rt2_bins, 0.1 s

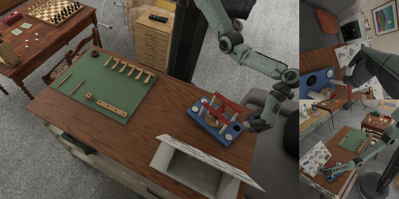R 659 475 1057, 12 -52 -85, 97 24 -1, 18, tips 20 31 149, 20 83 150, 8 54 78, -13 50 70. Base. Camera 1226 194 1851, -53 -20 -82, -38 92 2

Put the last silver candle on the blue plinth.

0 118 130 110 128 127 129 249 128 128 128 128 128 128 128 128 128 128 128 128 128 128 128
